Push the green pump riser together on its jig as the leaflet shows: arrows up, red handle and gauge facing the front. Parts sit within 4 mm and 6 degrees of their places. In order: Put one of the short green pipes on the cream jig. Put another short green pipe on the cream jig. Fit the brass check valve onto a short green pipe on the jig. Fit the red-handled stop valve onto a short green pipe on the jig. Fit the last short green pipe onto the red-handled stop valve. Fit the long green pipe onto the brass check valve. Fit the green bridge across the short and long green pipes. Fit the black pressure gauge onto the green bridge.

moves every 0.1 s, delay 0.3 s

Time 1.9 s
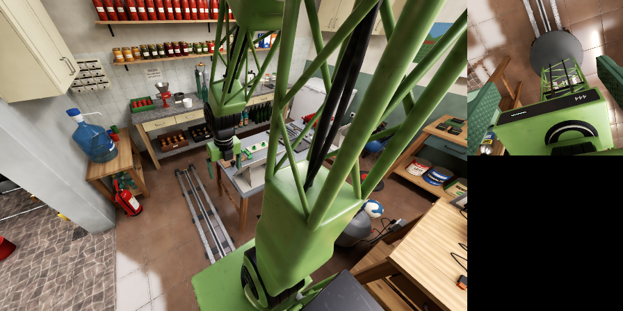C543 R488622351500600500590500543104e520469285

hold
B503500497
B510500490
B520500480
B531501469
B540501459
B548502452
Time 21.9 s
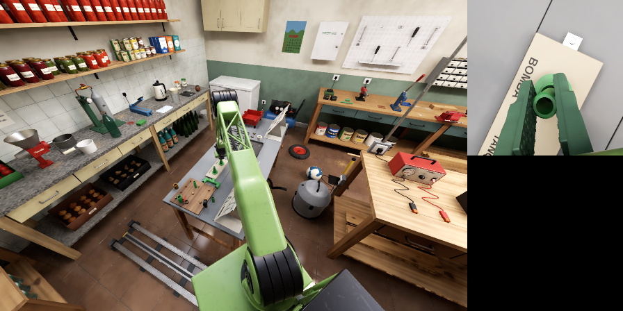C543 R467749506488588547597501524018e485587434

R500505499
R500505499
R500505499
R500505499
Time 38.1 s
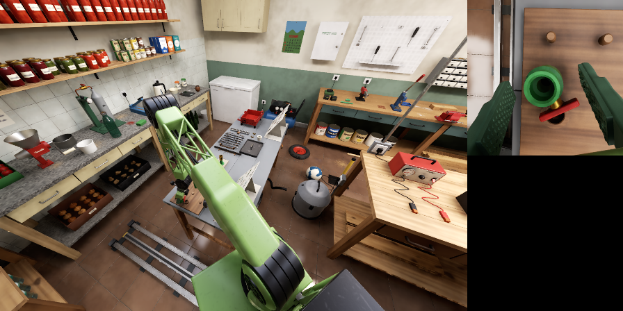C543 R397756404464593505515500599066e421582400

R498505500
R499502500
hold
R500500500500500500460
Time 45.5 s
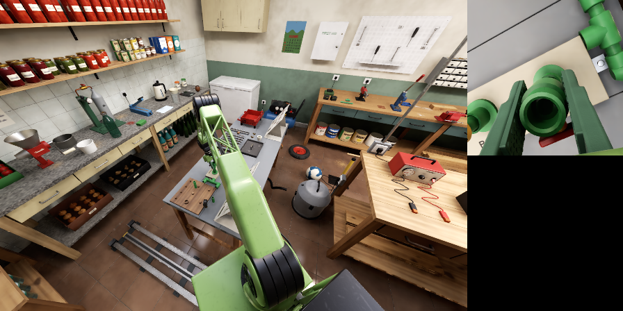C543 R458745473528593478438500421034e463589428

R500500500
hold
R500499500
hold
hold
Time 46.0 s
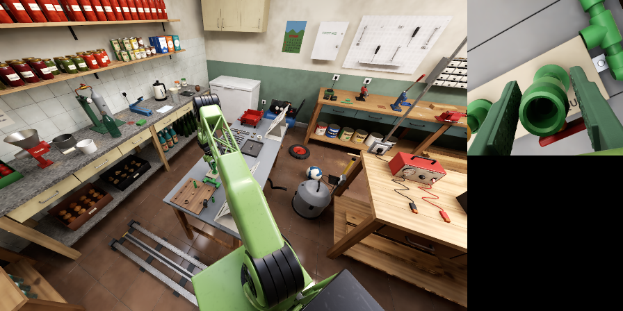C543 R458745473529593478438500421060e464589428

hold
R498494502
R496487503
R494479504501499501500
R493474504502497503494
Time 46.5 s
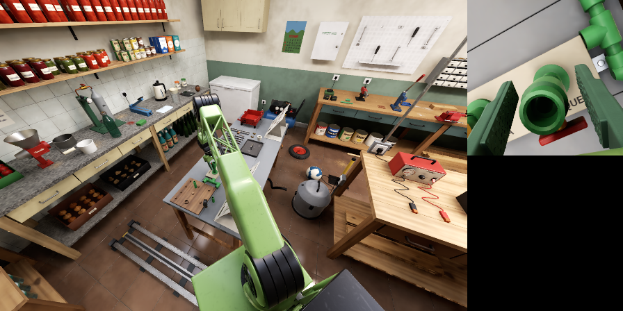C543 R458744473528593478438500421060e464589428

R491466498502491508500
R490461489503484512500
R492466475504479515500
R494477464504476515500
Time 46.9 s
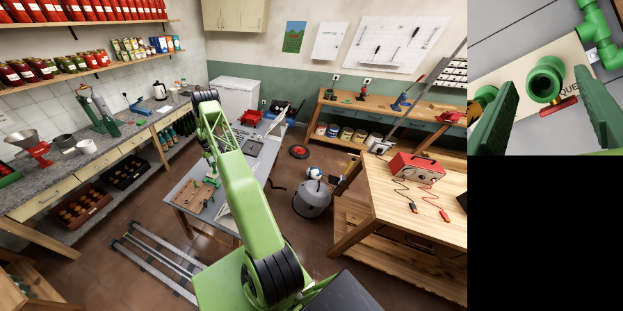C543 R455733473524595482444498417054e464578424

R497488460504474513500
R498495459505474511500
R499501460507474509500
R500504463508474507500
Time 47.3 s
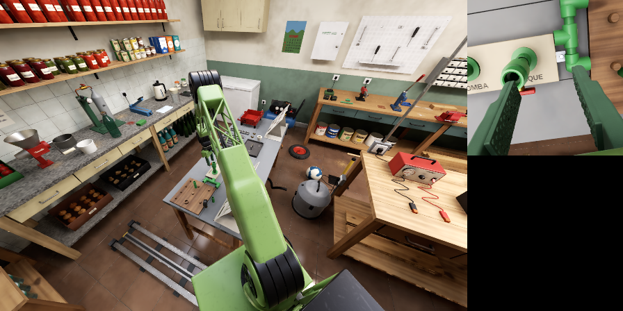C543 R452722460508599494477496403054e467557415

R501505468507477504500
R502506474506481502500
R501506477506483501500
R501505481506485500500
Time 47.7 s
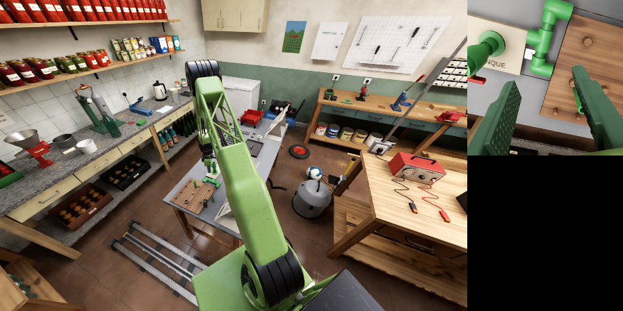C543 R452723444498600506515506401054e467550410

R501504485505488499500
R502504487505490498500
R501505487504490498500
R501505487504489498500
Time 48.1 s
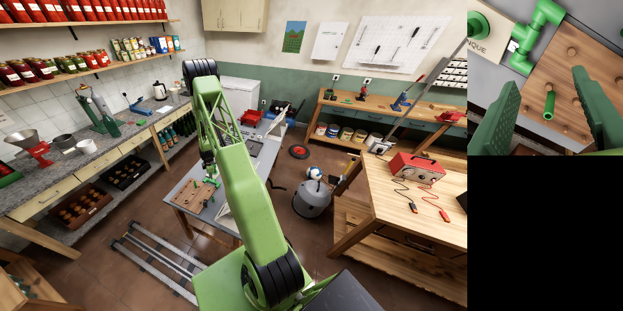C543 R453726435495599514536515408054e464549408

R502507483506485496500
R504510474508479494500
R504514469509475491500
R505516468509474489500
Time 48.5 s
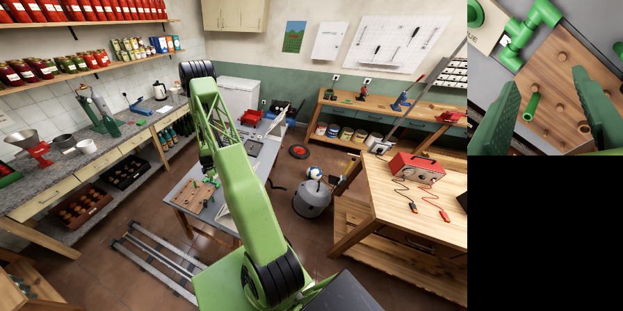C543 R453728429495598521553520418054e460551407

R505518468508475488500
R507520468507475486500
R506524471506477486500
R506527474505479486500
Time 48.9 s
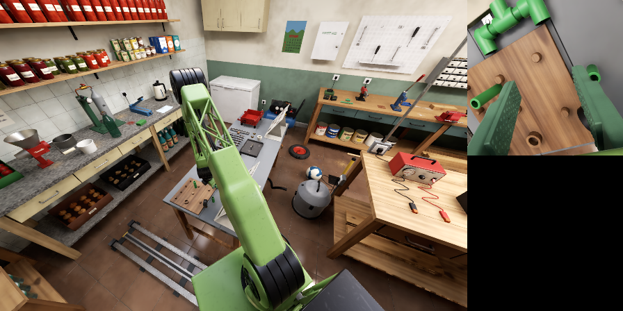C543 R456735415500595532583518447054e449560407

R505526481503484489500
R503522491502490493500
R503514497501495496500
R501506499
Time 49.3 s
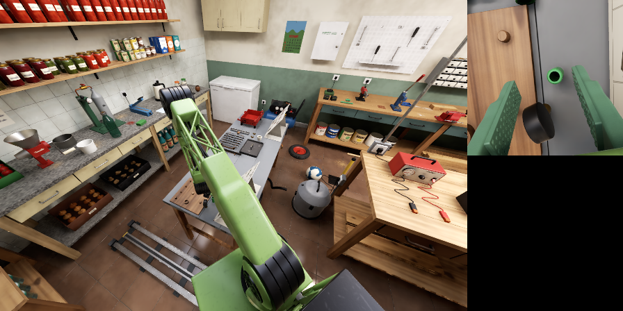C543 R458745405506591540597503476054e435577408

hold
R500500500500500500500
R500500500500500500496
R500506503
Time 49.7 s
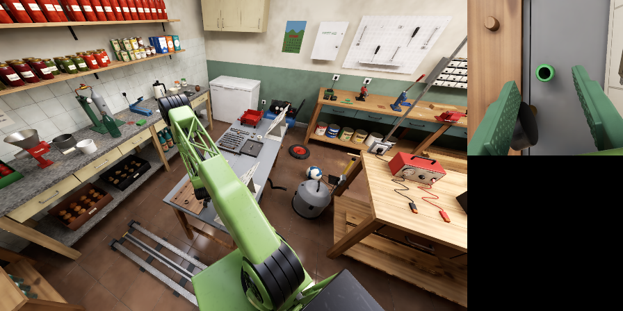C543 R459749404508591541598500481054e432582409

R501515507
R501519510
R501518509500499500500
R502515507
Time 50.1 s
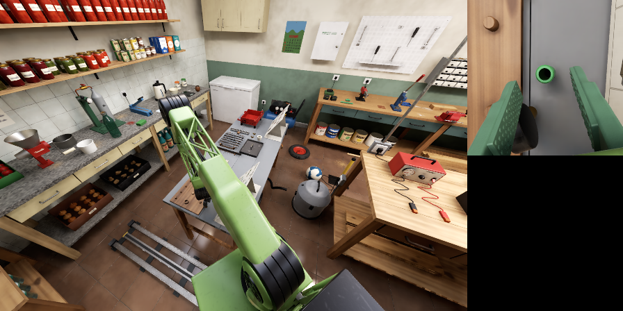C543 R459752405508591541598500481050e433585410

R502513506
R501510504
R500506503
R500503502
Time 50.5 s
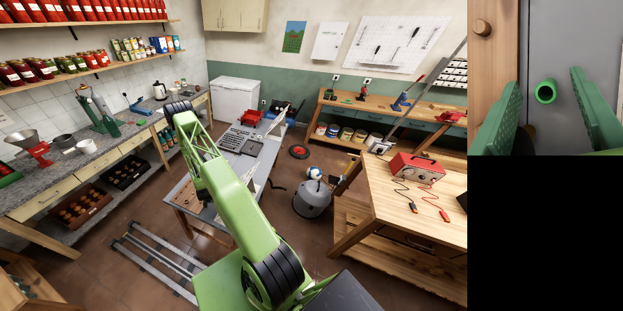C543 R460759408508591541598500482050e434592414

hold
hold
R500500500500500500460
R500500500500500500460
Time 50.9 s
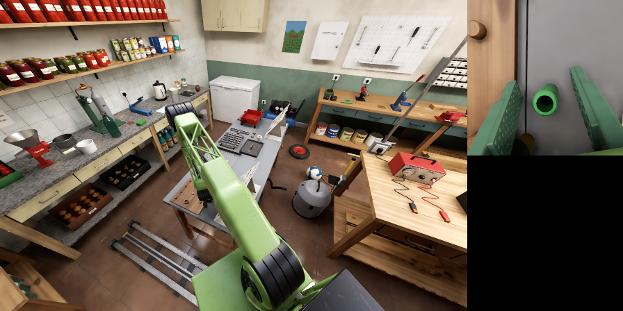C543 R460761409508591541598500482050e434594415

R500500500500500500460
R500500500500500500460
R500500500500500500472
hold
hold
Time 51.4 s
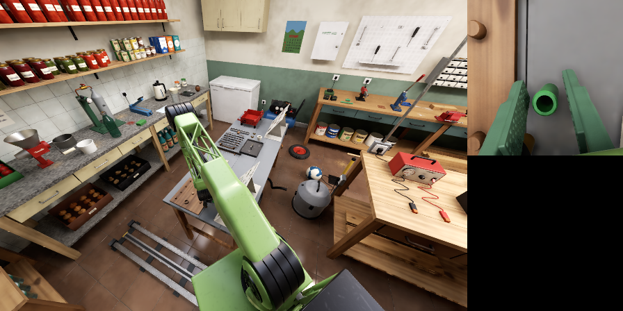C543 R460761409508591541598500482021e434594415

hold
hold
hold
R500494500
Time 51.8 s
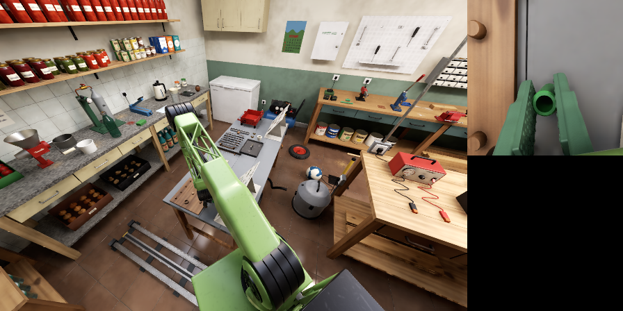C543 R460761409508591541598500482019e434594415

R500487500
R500479500
R500474503
R499468512500498501500
R497466523500497503500
R497467534500495504500
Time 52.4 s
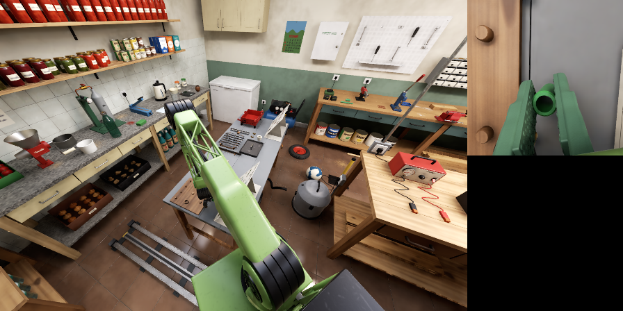C543 R460754409508591541598500482019e436585412

R496471541500493504500
R496474544499491503500
R496477546499490502500
R497479547499488501500
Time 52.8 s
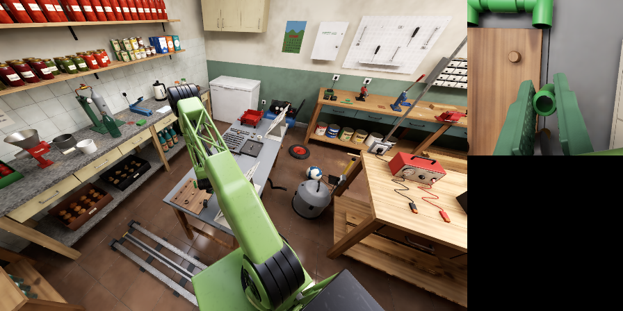C543 R458740421501591542599504488019e450567412

R497482547499487500500
R496483548500487499500
R496484548501487499500
R497486549501487498500
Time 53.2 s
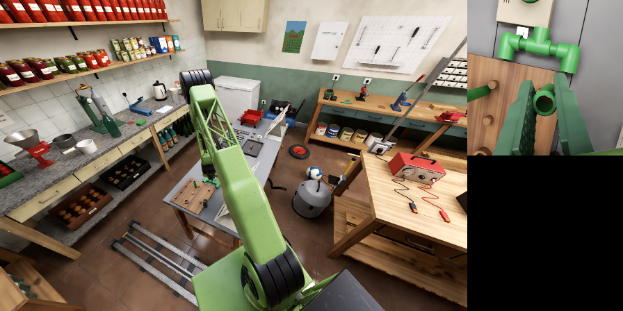C543 R457730441493592540600506504019e464556413

R497488550502488498500
R497492546502491498500
R498496540503493498500
R498501529
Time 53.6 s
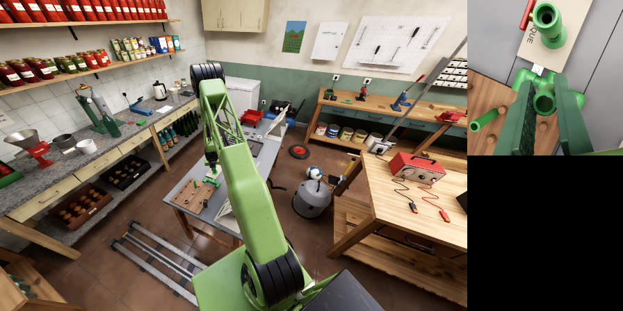C543 R455724462488592538597503524019e473553414

R499505517501498500500
R500504507
hold
hold
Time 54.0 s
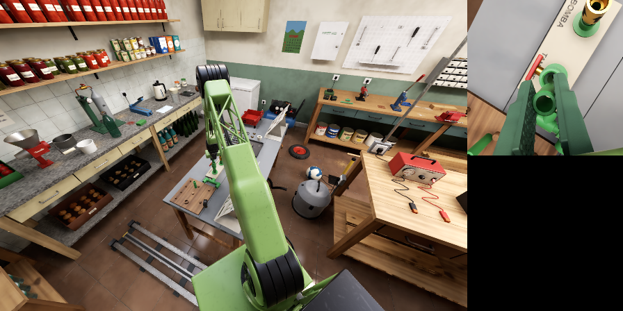C543 R454723478486591540595500532019e475557417

hold
R500501500
R499503500501500499500
R499504500
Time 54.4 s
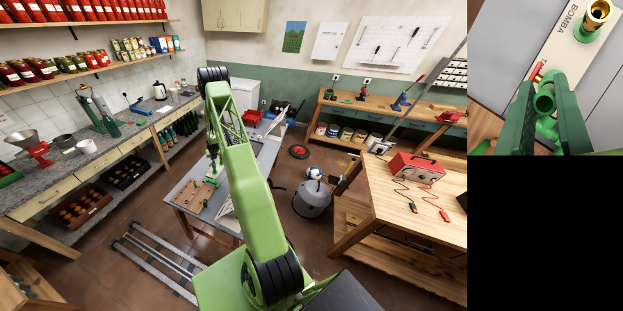C543 R454724478486591540594500533019e476557418

R499505500
R500505500
R500506500
R500505500
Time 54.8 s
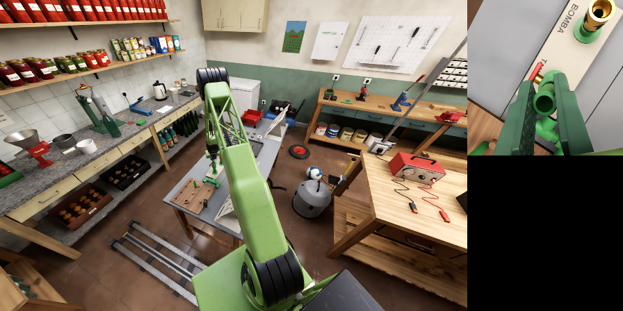C543 R454725478487590540594499533019e475558418

R500505500
R500505500
R500506500
R500506500
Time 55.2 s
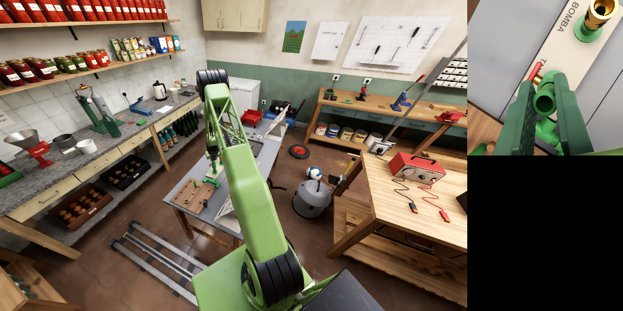C543 R454728479487590541594499533019e474560419

R500506500
R500505500
R500505500
R500505500
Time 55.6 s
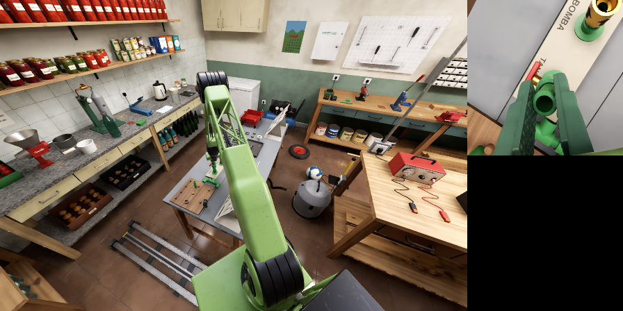C543 R454730478487590540594499533019e474563420

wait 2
R500503501
R500501501500500500525
R500500500
hold
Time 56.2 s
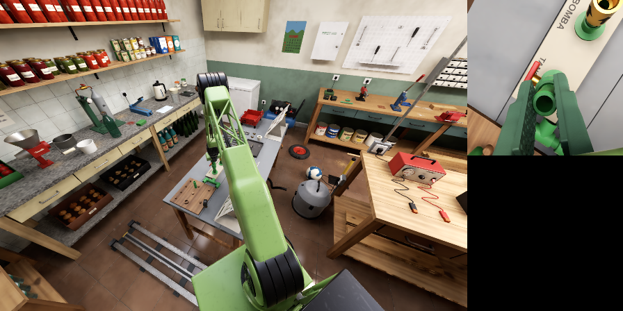C543 R454731479487590540594499533019e474563421

hold
hold
hold
hold
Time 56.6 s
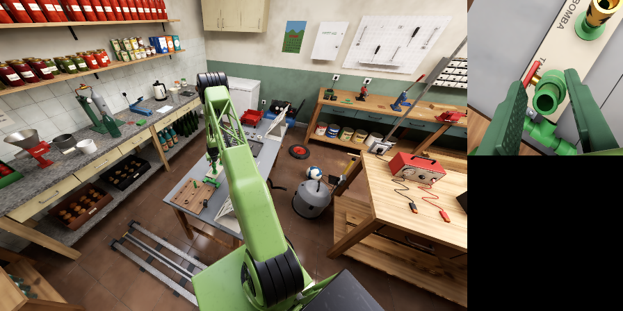C543 R454731478487590540594499533044e474563420

hold
R501495498
R502489496
R502482492
R501478488
R495477480501498500500
R488480471501497500510
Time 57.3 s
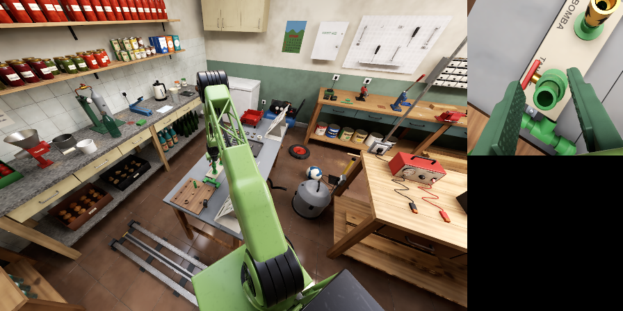C543 R455727477486590541594499533044e475559418

R479490464501496500500
R474499460501495501500
R472506459501494501500
R472510460501493501500
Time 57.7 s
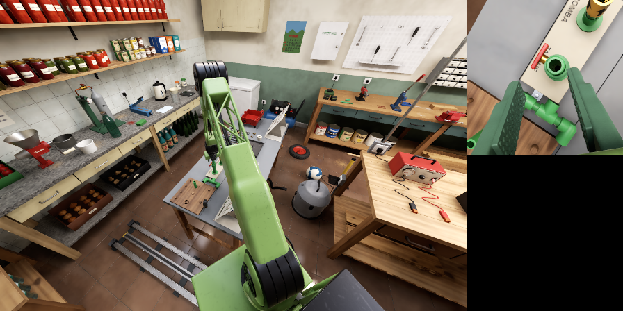C543 R451718467485590542593499536052e470550411

R471515462502493501500
R471519464501494501500
R471524465501494501500
R472527469501494501500
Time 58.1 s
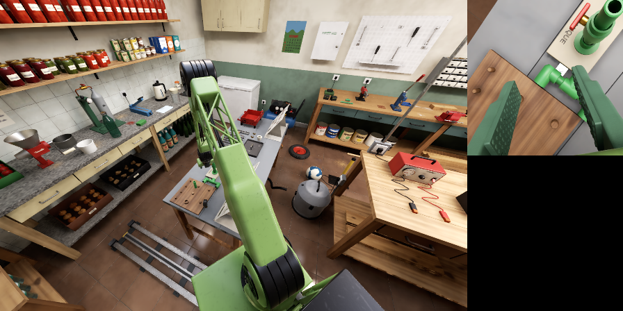C543 R439721449480589542590499544054e458552407

R476530477500495501500
R481529487500496501500
R489524495
R495516499
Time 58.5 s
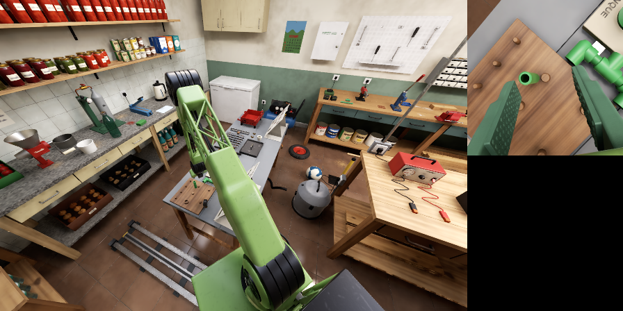C543 R427732435475588541585500552054e443563406

R498508500
hold
hold
hold
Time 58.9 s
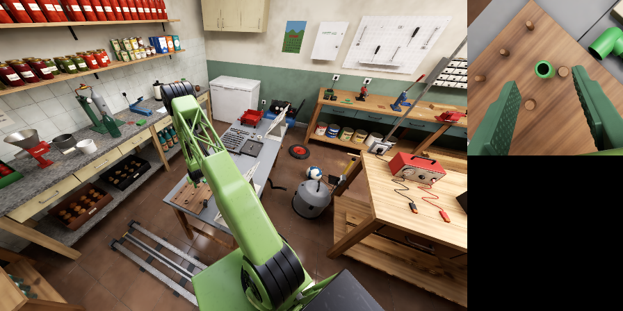C543 R423741433474588541584500554054e439570407

R497511505500500500496
R493521510
R492524512
R494519510
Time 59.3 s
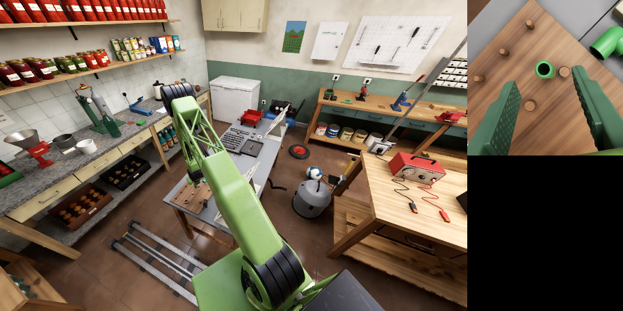C543 R422743434474587541584500554050e438572408

R496516508
R496514507
R497510504
R498506503
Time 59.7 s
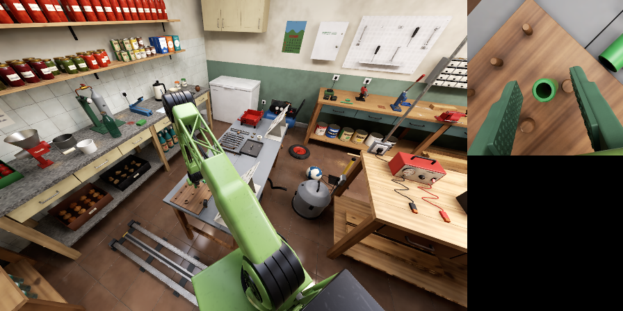C543 R419752438474588541584500554050e437581411

hold
hold
R500500500500500500460
R499500500500500500460
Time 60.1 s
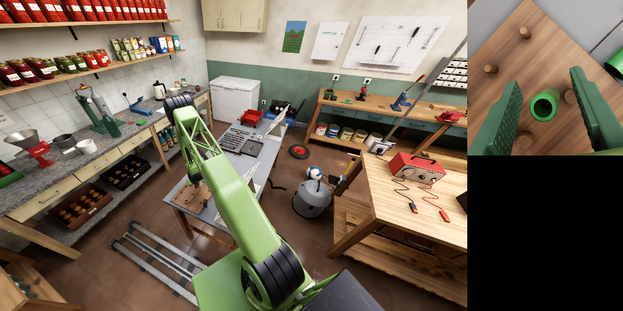C543 R418755440474588541584500554050e436584412

R500500500500500500460
R500500500500500500460
R500500500
hold
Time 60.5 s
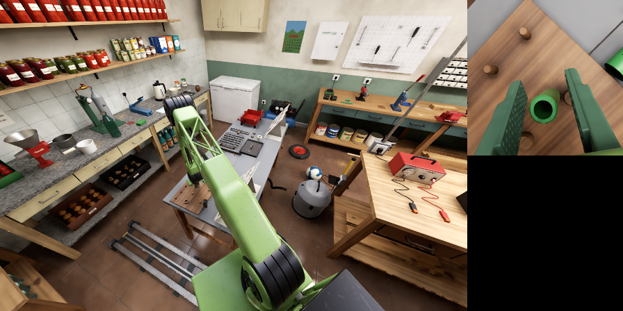C543 R418755440474588541584500554027e436584412

hold
hold
R500494500
R500486500
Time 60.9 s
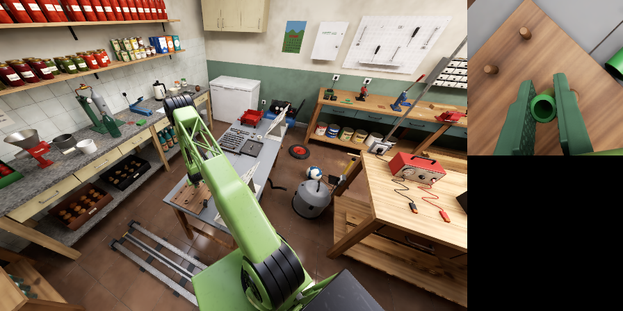C543 R418755440474588541584500554018e436584412

R500477500
R501471501501500500500
R503462505
R507455509501501501500
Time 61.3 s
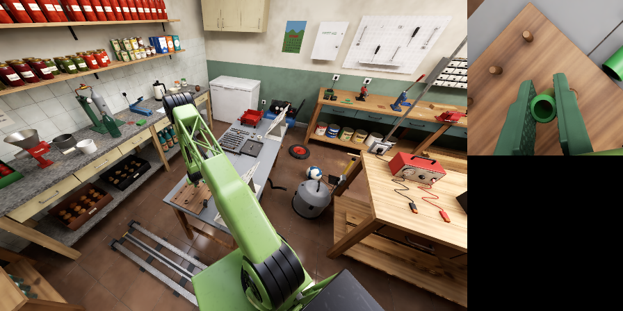C543 R418750440474587541584500554018e437579410

R512453516501503501500
R516456523501504501500
R521461530501505501500
R525466534502505501500
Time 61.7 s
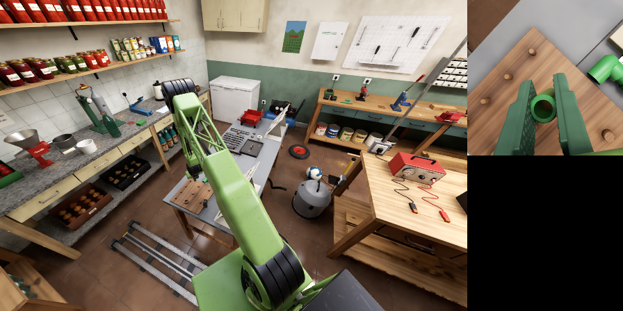C543 R421731444474586543585500552018e444562406

R527472537501506500500
R529477539501507500500
R530482541501506500500
R532487543500506500500
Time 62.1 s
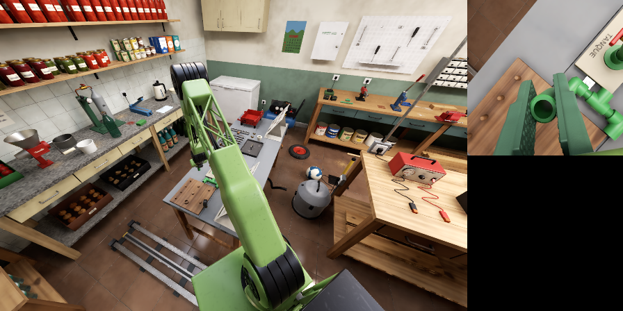C543 R431716458476585546589500545018e458549405

R532492543500507500500
R532495543500506499500
R532500543500506499500
R533505543500506500500
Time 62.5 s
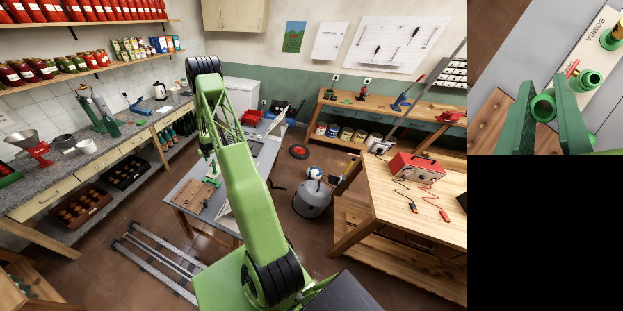C543 R445710476481585548593500537018e471547410

R532512542500506500500
R530517539499505500500
R524525532499504500500
R518528525499503499500
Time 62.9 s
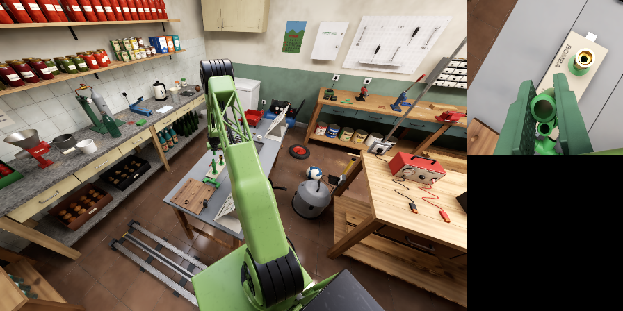C543 R459712495486586549596500528018e482553417

R510525514499502499500
R505519505499501500500
R502509500
R500503500
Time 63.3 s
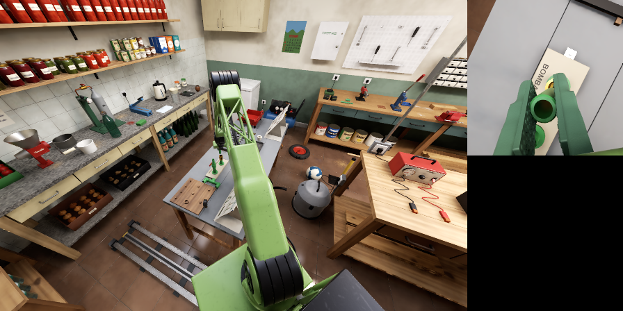C543 R467723506489587548597500524018e487565425

hold
R500500500
hold
R500502500
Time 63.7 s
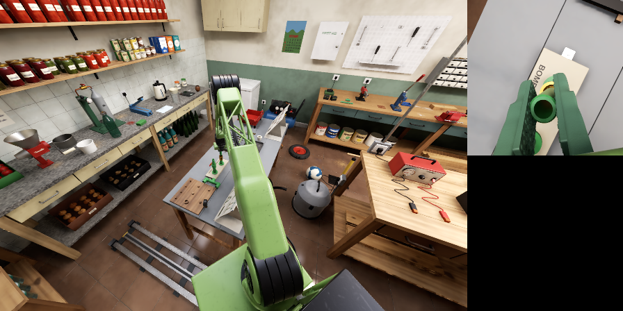C543 R467726506488587548597500524018e487567426

R500504501501500500500
R500506501
R500506500
R500505500
R500505500
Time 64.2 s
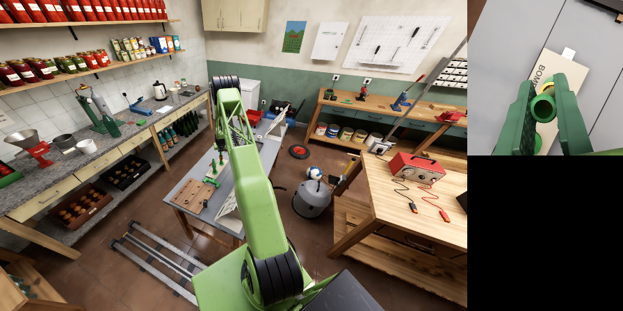C543 R468727507488587548597500524018e487568427

R500505500
R500505500
R500506500
R500506500
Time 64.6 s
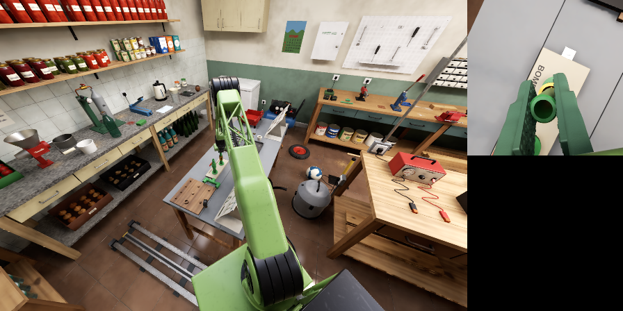C543 R468729507488587548597500524018e487570428

R500506500
R500505500
R500505500
R500505500
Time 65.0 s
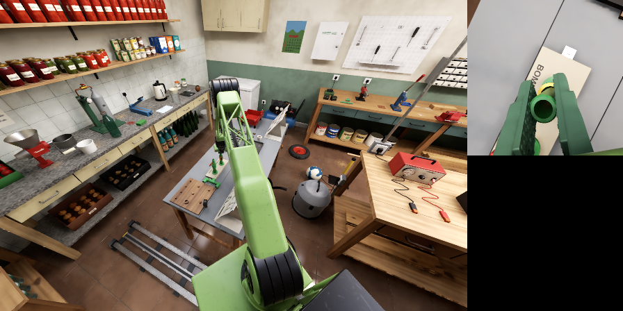C543 R468732507488587548597500524018e487572429

R500504500
hold
hold
R500502500
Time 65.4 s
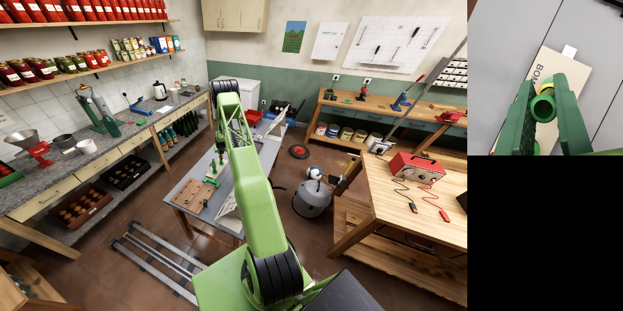C543 R467733507488587548597500524018e486573429

R500501501500500500526
R500500501
hold
hold
hold
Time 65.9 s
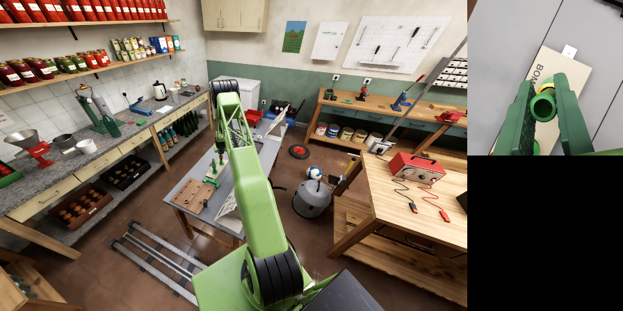C543 R468733507488587548597500524029e486573429

hold
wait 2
R501495497
R502489494
R502482491
